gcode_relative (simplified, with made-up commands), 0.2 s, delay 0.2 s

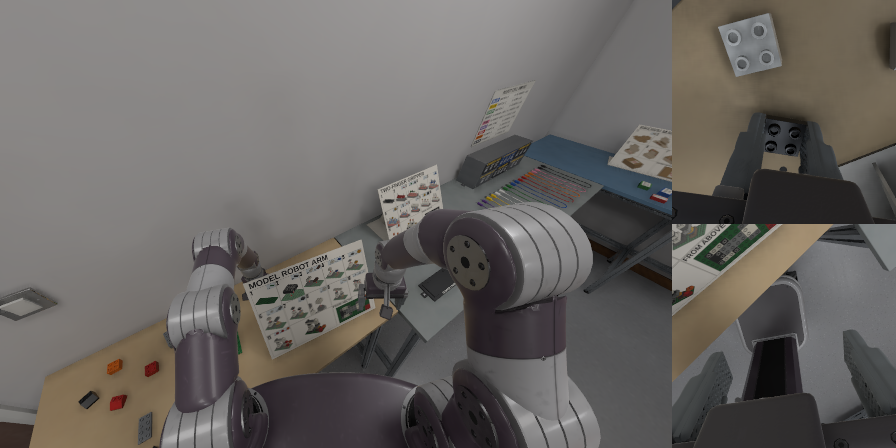R 326 -128 267, 0 0 -100, 0 -100 0, 94. L 503 298 23, 1 0 -100, -24 -97 0, 31. Base. Camera 26 0 873, 72 -1 -69, -1 -100 0

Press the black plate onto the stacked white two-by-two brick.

T1 G91 G1 X-0.4 Y-0.1 Z0.1
T2 G91 G1 X-33.0 Y23.6 Z21.0 A0.0 B-0.1 C4.9 S22.5
